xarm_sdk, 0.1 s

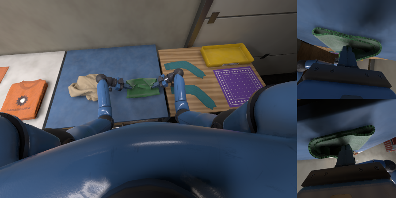R 502 -93 840, -3 78 -62, -100 -1 3, 3. L 514 105 841, -3 -78 -62, 100 -1 -3, 4. Base. Head -6 67. Camera 88 -6 1570, 38 -4 -92, -11 -99 0
right.set_servo_cartesian([502.3, -93.2, 840.5, 176.8, 51.6, -91.7])
right.set_gripper_position(25)
left.set_servo_cartesian([513.5, 105.4, 841.4, -176.9, 51.6, 92.1])
left.set_gripper_position(34)
base.move(0.0, 0.0, 0.0)
head.move(-6.1, 67.2)

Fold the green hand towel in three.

right.set_servo_cartesian([502.2, -96.2, 840.7, 176.9, 51.6, -91.7])
right.set_gripper_position(0)
left.set_servo_cartesian([513.1, 108.5, 842.1, -176.8, 51.6, 92.2])
left.set_gripper_position(57)
base.move(0.1, 0.0, 0.0)
